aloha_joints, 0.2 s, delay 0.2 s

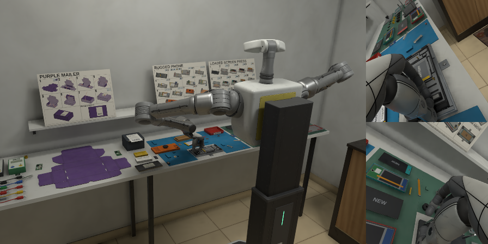R joints 22 105 -63 137 19 -45 98, 457 -458 155, 0 0 -100, 97 -24 0, 10, tips 17 32 122, 18 69 124, 7 47 80, -10 44 71. L joints 55 60 -91 123 58 -30 -1, 469 123 18, 0 0 -100, -13 99 0, 0, tips 18 -42 123, 19 -59 124, 7 -48 70, -11 -46 62. Torso joints 819. Base. Camera -1085 1025 896, 83 -43 -35, -45 -89 2
[0.963, 1.047, -1.584, 2.153, 1.010, -0.528, -0.017, 0.00, 0.018, -0.042, 0.123, 0.019, -0.059, 0.124, 0.007, -0.048, 0.070, -0.011, -0.046, 0.062, 0.378, 1.835, -1.093, 2.385, 0.329, -0.777, 1.710, 0.10, 0.017, 0.032, 0.122, 0.018, 0.069, 0.124, 0.007, 0.047, 0.080, -0.010, 0.044, 0.071, 0.819, 0.000, 0.000, 0.000]

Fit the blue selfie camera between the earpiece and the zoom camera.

[0.963, 1.046, -1.587, 2.146, 1.015, -0.522, -0.024, 0.00, 0.019, -0.048, 0.121, 0.020, -0.054, 0.121, 0.007, -0.048, 0.070, -0.011, -0.046, 0.062, 0.379, 1.835, -1.093, 2.384, 0.330, -0.777, 1.709, 0.10, 0.016, 0.032, 0.122, 0.018, 0.069, 0.124, 0.006, 0.047, 0.081, -0.011, 0.043, 0.072, 0.819, 0.000, 0.000, 0.000]
